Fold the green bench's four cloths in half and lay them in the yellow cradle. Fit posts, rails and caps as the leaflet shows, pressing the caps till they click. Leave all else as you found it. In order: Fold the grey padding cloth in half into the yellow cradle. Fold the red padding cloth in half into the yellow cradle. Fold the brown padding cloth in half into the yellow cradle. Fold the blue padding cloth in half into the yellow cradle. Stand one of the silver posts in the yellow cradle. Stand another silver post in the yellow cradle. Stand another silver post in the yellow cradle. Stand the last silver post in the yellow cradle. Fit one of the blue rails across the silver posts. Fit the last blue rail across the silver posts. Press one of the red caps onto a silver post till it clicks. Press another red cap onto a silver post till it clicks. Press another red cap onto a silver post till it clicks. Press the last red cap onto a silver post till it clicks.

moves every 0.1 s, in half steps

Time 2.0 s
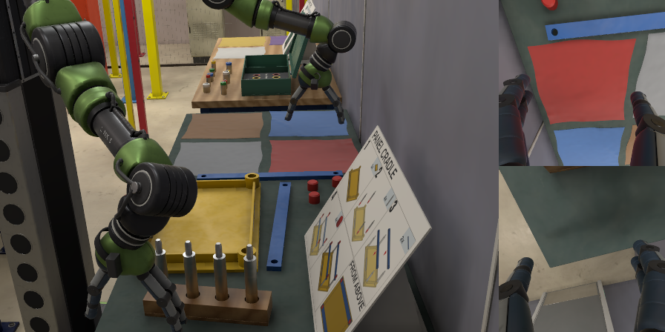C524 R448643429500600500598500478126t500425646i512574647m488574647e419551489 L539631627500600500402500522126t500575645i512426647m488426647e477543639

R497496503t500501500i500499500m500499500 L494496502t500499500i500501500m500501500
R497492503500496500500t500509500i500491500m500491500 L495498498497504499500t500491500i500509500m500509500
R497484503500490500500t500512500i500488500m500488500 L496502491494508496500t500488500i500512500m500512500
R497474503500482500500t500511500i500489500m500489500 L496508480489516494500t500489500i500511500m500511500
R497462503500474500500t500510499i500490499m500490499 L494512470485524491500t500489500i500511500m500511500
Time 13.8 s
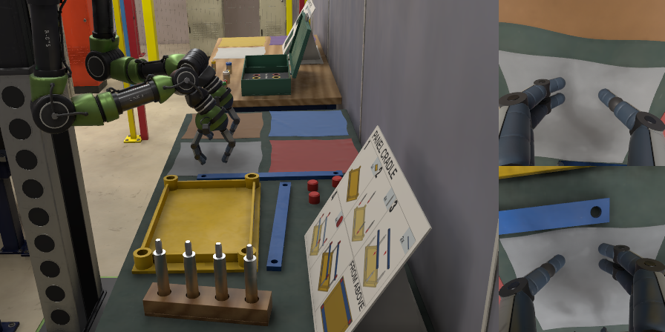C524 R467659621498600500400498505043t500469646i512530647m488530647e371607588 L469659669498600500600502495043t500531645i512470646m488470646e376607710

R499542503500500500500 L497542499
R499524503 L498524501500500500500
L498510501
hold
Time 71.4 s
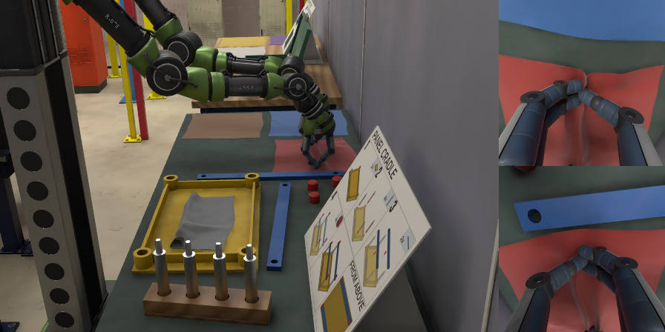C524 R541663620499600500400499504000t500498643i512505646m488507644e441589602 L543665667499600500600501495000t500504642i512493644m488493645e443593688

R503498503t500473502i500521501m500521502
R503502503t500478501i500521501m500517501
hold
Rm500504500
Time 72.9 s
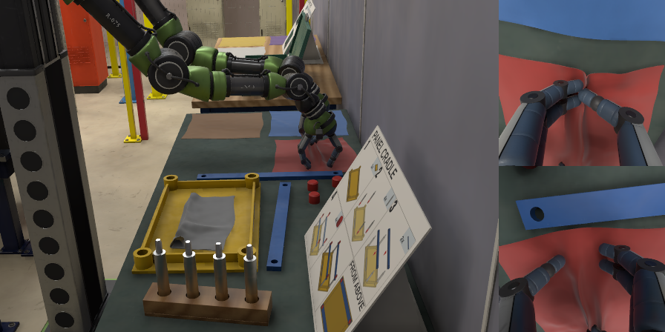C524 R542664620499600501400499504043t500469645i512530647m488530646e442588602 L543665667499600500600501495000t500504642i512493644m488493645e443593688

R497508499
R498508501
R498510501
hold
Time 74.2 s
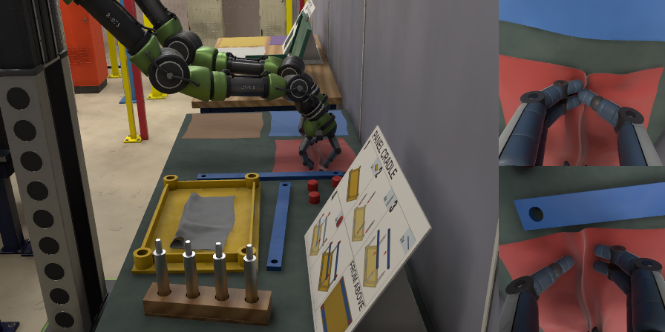C524 R542665621499600501400499504020t500484642i512523645m488520645e443588602 L543665667499600500600501495000t500504641i512493644m488493645e443593688

Rt500504500i500493500m500495500
R500504500t500499502i500496501m500499501
Rt500496503i500498501m500501502
R497506499
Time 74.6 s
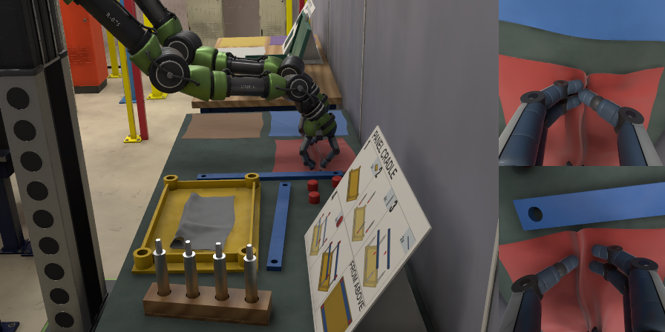C524 R542665621498600500400498504015t500486643i512521645m488516645e443588602 L543665667499600500600501495000t500504642i512493644m488493645e443593688

R497506499t500497502m500501501
Rt500496502i500499501m500503501
Rt500493502i500500501m500505501
Rt500491502i500501501m500506501
Rt500490502
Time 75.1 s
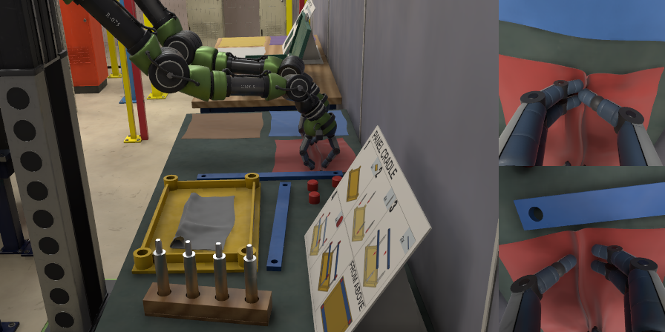C524 R542664621499600501400499504019t500483644i512521646m488519646e443588602 L543665667499600500600501495000t500504642i512494644m488493645e443593688

R497506499t500490502i500502501m500505501
Rt500492502i500500501m500502501
R497506499t500496502i500501501
Rt500502500i500498500m500498500
Rt500507498i500495498m500494498
Rt500512496i500491497m500490497
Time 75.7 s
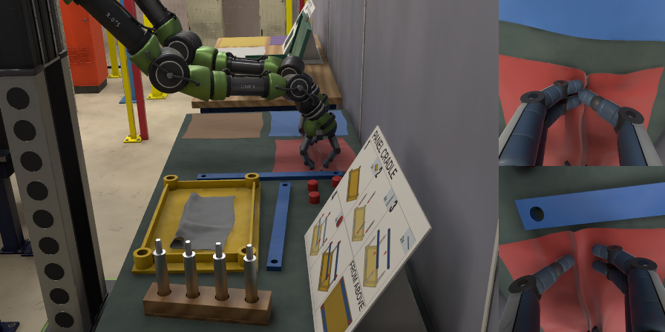C524 R542664621499600501400499504021t500482644i512521646m488519646e443588602 L543665667499600500600501495000t500504642i512493644m488493645e443593688

Rt500517493i500486495m500487495
Rt500516493i500484496m500487496
Rt500512495i500485496m500489497
Rt500506499i500492499m500494499
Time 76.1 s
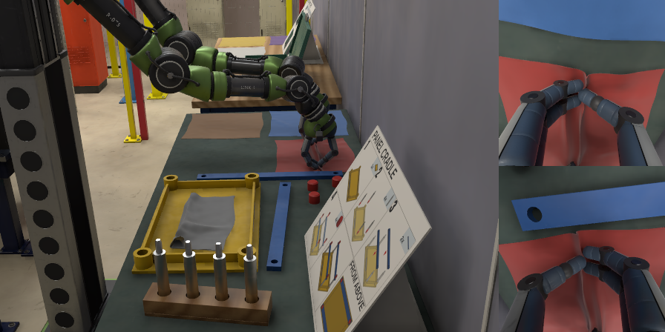C524 R542665621498600501400498504000t500497639i512509643m488508643e443588602 L543665667499600500600501495000t500504641i512493644m488493645e443593688

R497502499t500502501i500496500m500497500
R497504499t500500502i500499501m500499501
R497506499t500498502i500500501m500500501
Rt500496503i500501501m500501501
Rt500496502i500501501
Rt500496502i500502501m500502501
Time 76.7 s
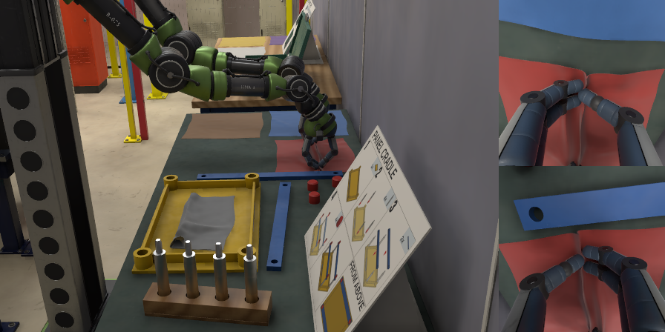C524 R542665621499600501400499504000t500494643i512510644m488509644e443588602 L543665667499600500600501495000t500504642i512493644m488493645e443593688

Rt500495502i500503502m500503502
Rt500494503i500505502m500505502
R496506500t500491504i500503503m500504503
Rt500495503i500500502m500502502
Rt500500501i500500501m500500501
Rt500508497i500495498m500494498
R496506500t500513494i500491496m500490496
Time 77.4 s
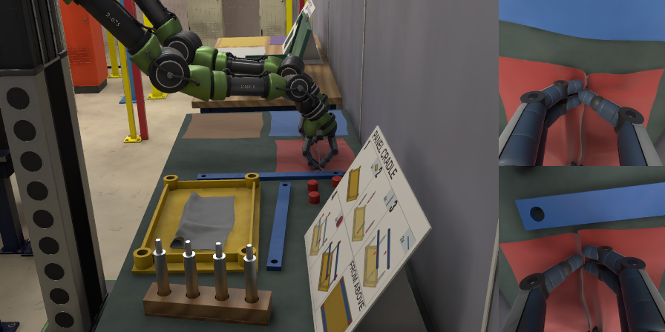C524 R542665621499600501400499504000t500493644i512509645m488508645e443588602 L543665667499600500600501495000t500504642i512493644m488493645e443593688

Rt500514492i500489495m500489495
Rt500517490i500486494m500485493
R497506499t500518490i500486494
hold
Rt500517490
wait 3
R496498500 L497492499
R496488502 L497484499
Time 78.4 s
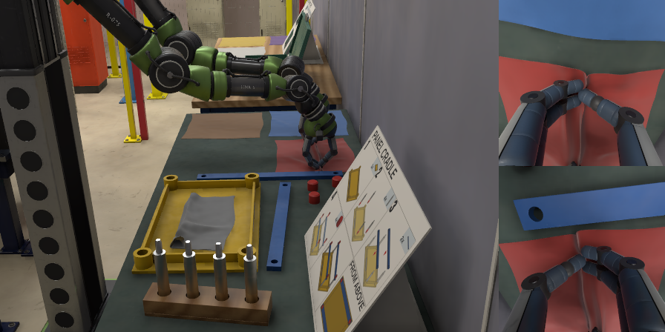C524 R542665621499600501400499504000t500496642i512508644m488506644e443588602 L543664667499600500600501495000t500504641i512494644m488493645e443593688

R496474502 L497470499
R496460502 L497460499
R494450502499500498500 L497450497
R494444502 L497444497
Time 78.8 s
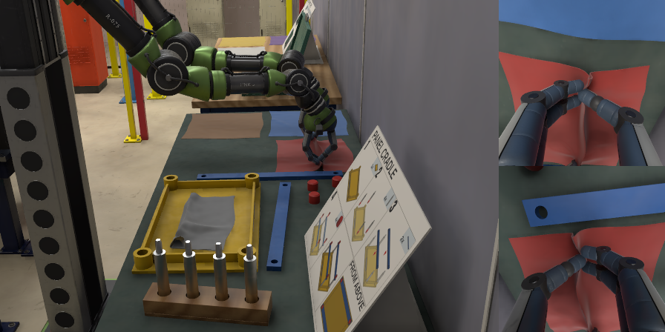C524 R542660621499600500400499504000t500496642i512507644m488506644e441589602 L543659667499600500600501495000t500504641i512494644m488493645e441594688

R492442501 L495440498
R494440500 L495440498
R491438499 L492440497
R488436498 L490438498
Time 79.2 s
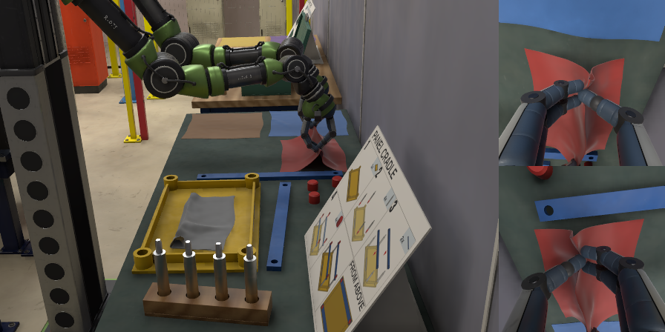C524 R541650621499600500400499504000t500496642i512507644m488506644e439591602 L542649667499600500600501495000t500504641i512494644m488493645e440594688

R486438497 L486438497
R483440496499500498500 L484438498501500497500
R481444497 L481442497
R480446498 L481448497
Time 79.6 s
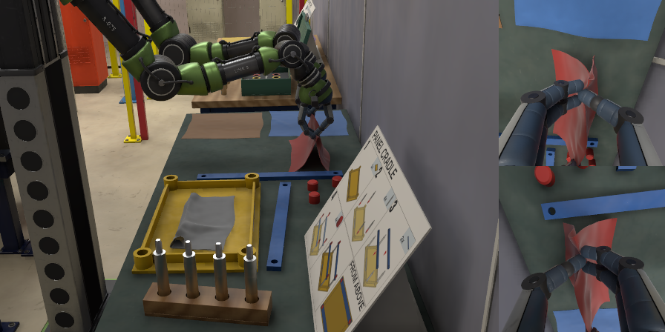C524 R538640621500600500400500504000t500496642i512507644m488506644e437593601 L540639666500600500600500495000t500504641i512494644m488493645e439595688

R480452498 L480454498
R477460497 L477460497
R472464496 L473462498
R466464497 L469464498
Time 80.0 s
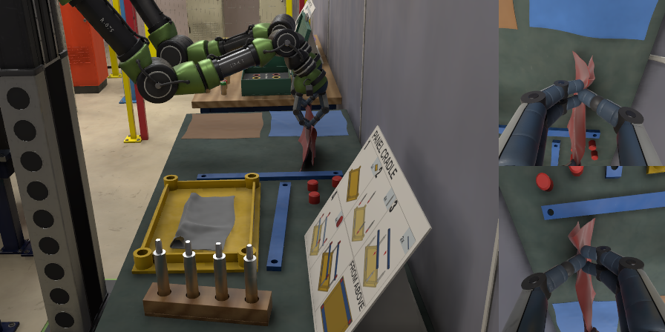C524 R535633620500600500400500504000t500496642i512507644m488506644e434594601 L536632666500600500600500495000t500504641i512494644m488493645e437596688

R462464498 L462466498
R456468499 L457466496
R452470499 L451468497
R447470498 L449470498
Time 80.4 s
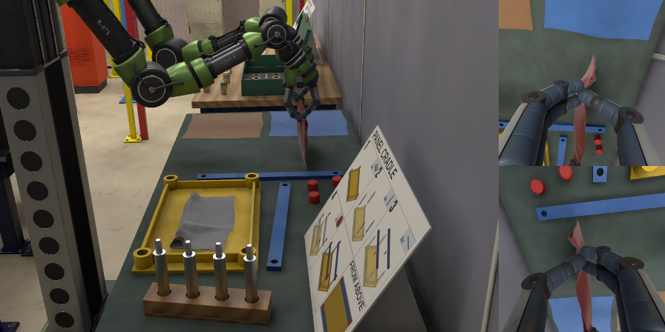C524 R528627620501600500400501504000t500496642i512507644m488506644e430596600 L530627666500600500600500495000t500504641i512494644m488493645e433598688

R445472497 L445474497
R440474497 L440476497
R436478497 L436478497
R434482498 L434480498
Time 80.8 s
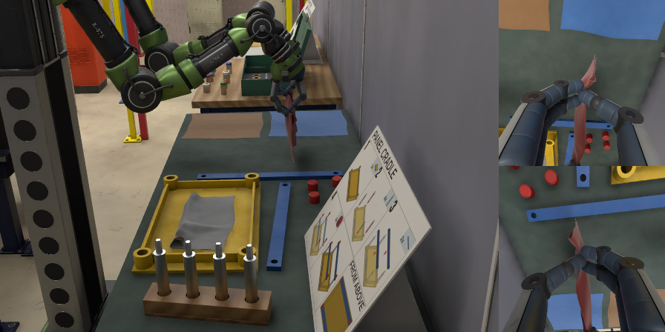C524 R519623620501600500400501504000t500496642i512507644m488506644e423600599 L521622665501600500600499495000t500504641i512494644m488493645e426601689

R436484497 L434484498
R438488498 L438488498
R447492498 L449492498
R459494500 L461496499
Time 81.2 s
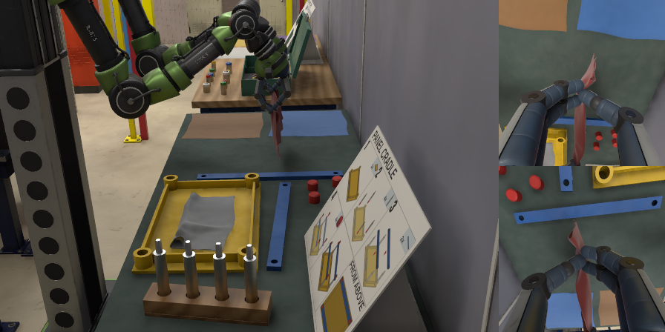C524 R509621619501600500400501504000t500496642i512507644m488506644e416603598 L510620665501600500600499495000t500504641i512494644m488493645e419604690

R476496499 L476496499
R487498499
hold
hold
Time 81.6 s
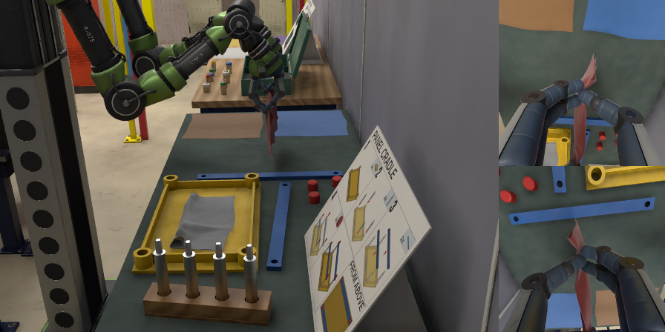C524 R506621619500600500400500504000t500496642i512507644m488506644e414603597 L508620665500600500600500495000t500504641i512494644m488493645e417604691

hold
hold
hold
hold
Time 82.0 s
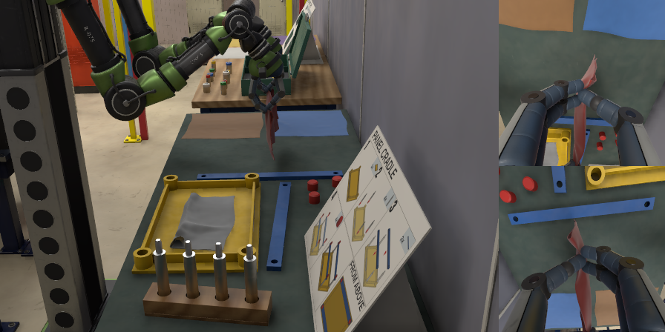C524 R506621619500600500400500504000t500496642i512507644m488506644e414603597 L508620665500600500600500495000t500504641i512494644m488493645e417604691

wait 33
Li500513494
hold
hold
Lm500515493
hold
hold
hold
hold
hold
hold
B500499500
B499494500
B497485501
B496474501
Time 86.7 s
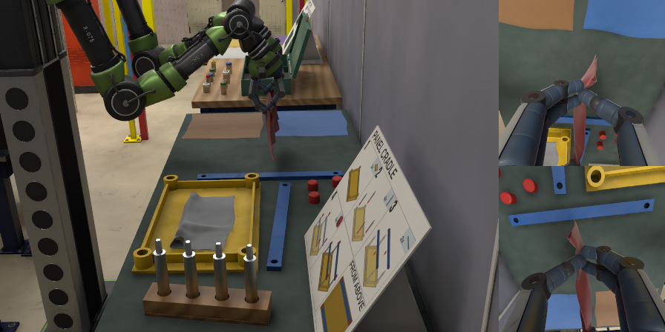C524 R505621618500600500400500504000t500496642i512507644m488506644e413603595 L507620664500600500600500495000t500504641i512494644m488493645e417604688

B495464502
B493455502
B492448502
B491441502
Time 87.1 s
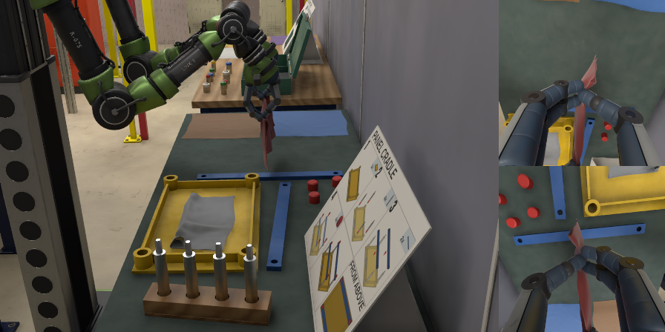C524 R502621600500600500400500504000t500496642i512507644m488506644e410603578 L503620646500600500600500496000t500504641i512494644m488493645e413604671

B490436503
B489433503
B490431503
B490430503
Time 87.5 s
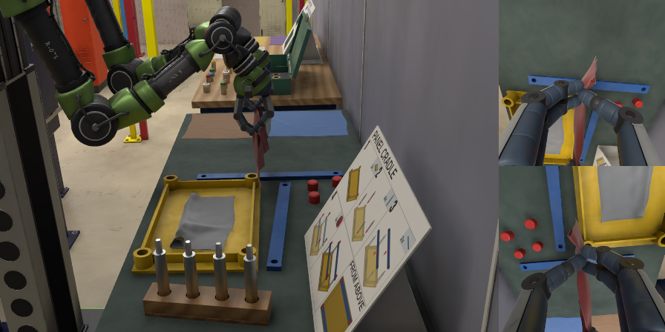C524 R496621574500600500400500503000t500497642i512507644m488506644e405603551 L497620620500600500600500497000t500504641i512494644m488493645e407604644

B490431503
B489434503
B490437502
B491443502
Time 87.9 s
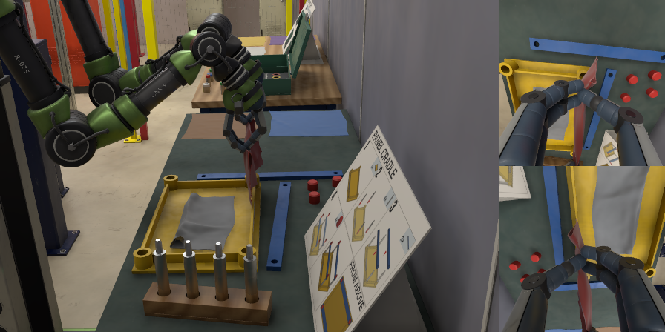C524 R491621547500600500400500502000t500497642i512507644m488506644e400603524 L492620593500600500600500498000t500504641i512494644m488493645e401604617

B492450502
B493457502
L499500507 B495466502
B497476501
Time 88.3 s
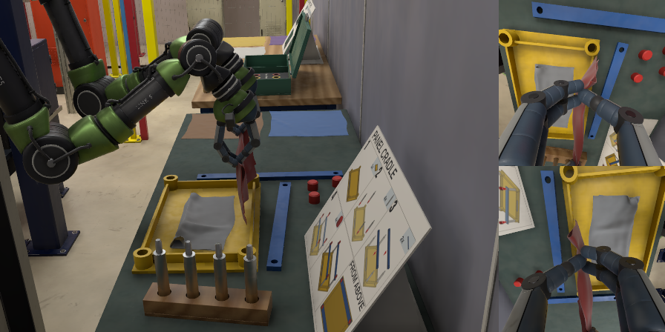C524 R487621529500600500400500501000t500497642i512507644m488506644e396603506 L488620575500600501600500498000t500504641i512494644m488493645e397604599

B498486500
L499500507498500501500
hold
hold
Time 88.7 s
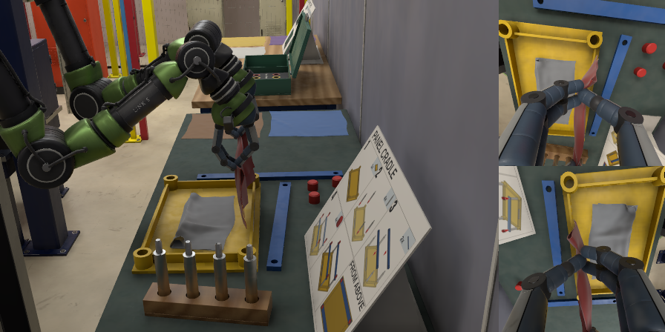C524 R487621526500600500400500501000t500497642i512507644m488506644e396603502 L488620572500600500600500498000t500504641i512494644m488493645e397604596

hold
hold
hold
hold
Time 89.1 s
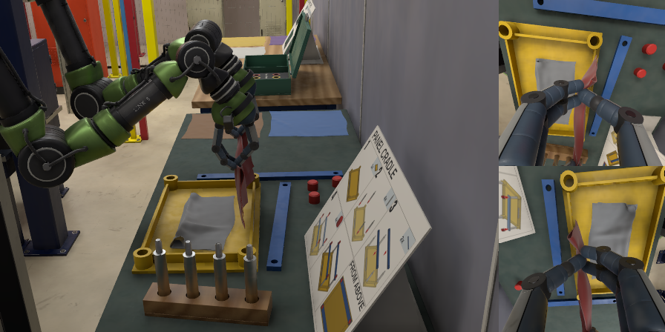C524 R487621527500600500400500501000t500497642i512507644m488506644e396603502 L488620572500600500600500498000t500504641i512494644m488493645e397604596

hold
hold
hold
hold
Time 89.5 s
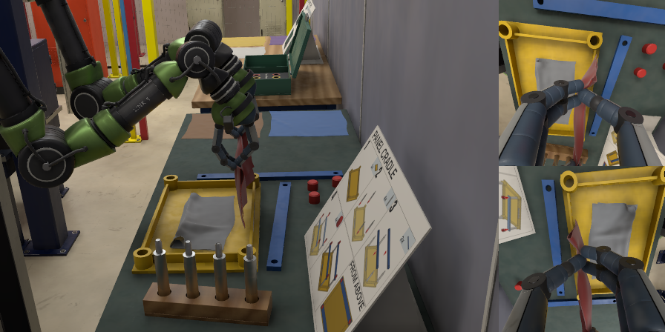C524 R487621527500600500400500501000t500497642i512507644m488506644e396603502 L488620572500600500600500498000t500504641i512494644m488493645e397604596

hold
hold
hold
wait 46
R495502493 L497502493
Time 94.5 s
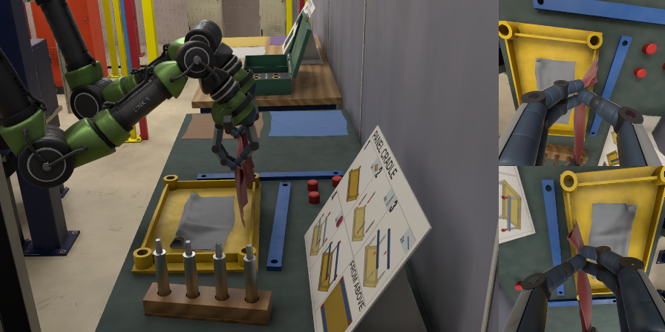C524 R487621527500600500400500501000t500497642i512507644m488506644e396603502 L488620572500600500600500498000t500503641i512494644m488493645e397604596

R494506485 L494508485
R490514476500502500500 L492514475500502500500
R487518469 L489520470
R484526468499504498500 L489526468501502497500
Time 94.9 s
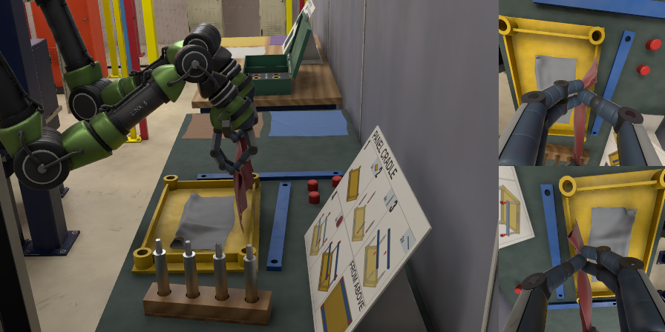C524 R486623523500600500400500502000t500497642i512507644m488506644e394604501 L487622569500600500600500498000t500503641i512494644m488493645e396604595

R482530468 L488532471
R484534477500502496500 L486538478500502496500
R483538485500502496500 L487540486500502494500
R482540494501500491500 L484542494498502490500
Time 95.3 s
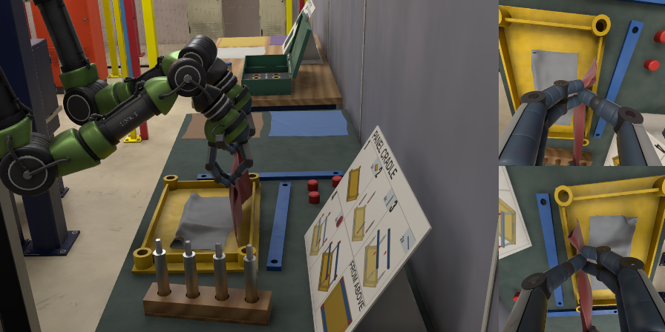C524 R484628519502600500400502503000t500497642i512507644m488506644e388606498 L485628565502600500600498496000t500503641i512494644m488493645e392605595

R480542498499500487500 L480540498499500487500
R470534500499500483500 L470534500500500485500
R460524502499500483500 L460524502499500483500
R451518501499500483500 L453518502499500483500
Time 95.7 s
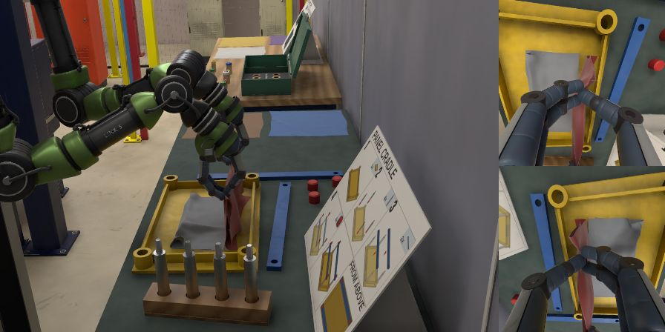C524 R480634519510600500401510504000t500497642i512507644m488506644e378607496 L481634565510600500599490496000t500503641i512494644m488493645e383607598

R449516502499500483500 L449516502499500483500
R449516502500500485500 L449516502499500483500
R451518501500500485500 L451518501500500485500
R451520501501500487500 L453520502498500486500
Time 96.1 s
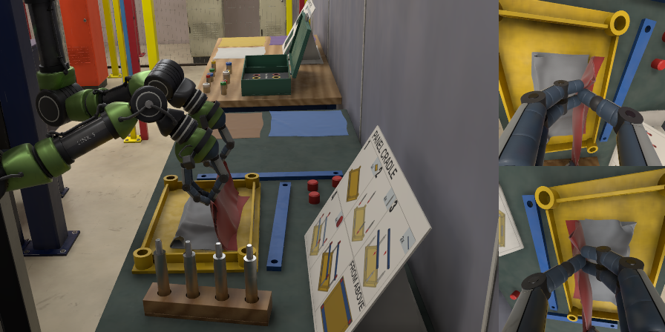C524 R472637519519598499402519503000t500497642i512507644m488506644e365608492 L473637565519598500598481497000t500503641i512494644m488493645e371608604

R453522502501500487500 L455520502499500487500
R455524502499500487500 L455524502499500487500
R458528503499500487500 L457528501499500487500
R461532501499500487500 L460534502499500487500
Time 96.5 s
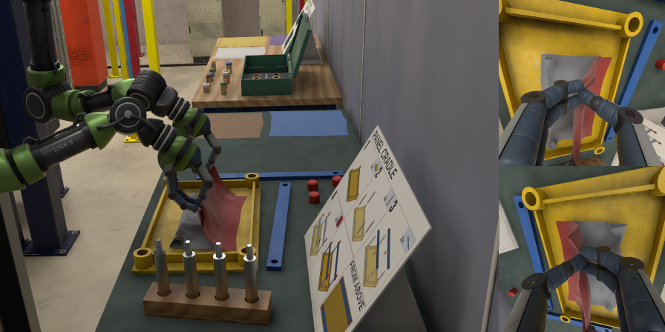C524 R464641519526596499404526504000t500497642i512507644m488506644e355607487 L466641565526596499596473497000t500503641i512494644m488493645e361607610

R462536503500500489500 L461536501500500489500
R464538502500500489500 L464538502500500489500
R466538501501500491500 L466538501501500491500
R468538501501500491500 L468538502501500491500
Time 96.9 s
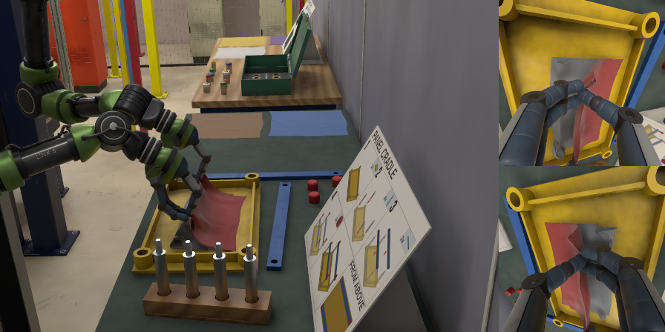C524 R459647520532595499405532503000t500497642i512507644m488506644e347605482 L460647566533595499595467497000t500503641i512494644m488493645e354605615

R470540500501500491500m500486493 L470538502499500492500
R472538501 L472538501500500494500
R477536501500500494500 L476534499500500494500
R481530501 L481530501
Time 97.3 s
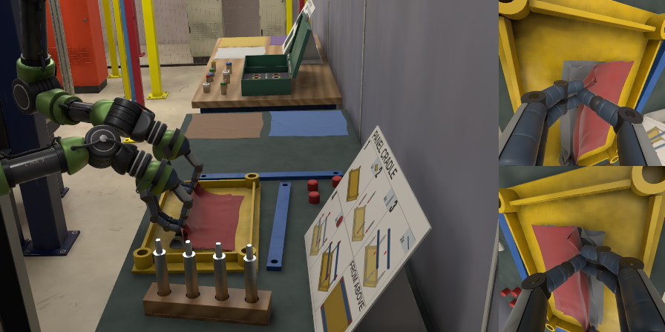C524 R454654520536593499407536504000t500497642i512507644m488506644e343603478 L456654566536593499593464497000t500503641i512494644m488493645e351604619

R487522499 L487522501
R492512501 L492514501
R496506500
hold
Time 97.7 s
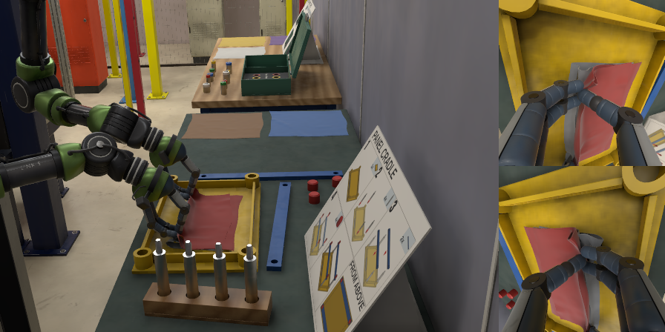C524 R453657520537593499407537504000t500497642i512507644m488506644e342603477 L454657566537593499593463497000t500503641i512494644m488493645e350604621

hold
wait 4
R501500502
hold
hold
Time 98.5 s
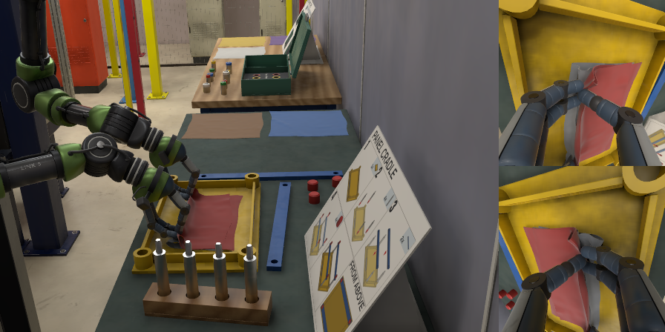C524 R453657520537593499407537504000t500497642i512507644m488506644e342603477 L454657566537593499593463497000t500503641i512494644m488493645e350604621

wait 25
R502492499 L504494500
R506486500 L509488501
R515478500501500502500 L518478501501500502500
R522472501500500504500 L522472501500500506500
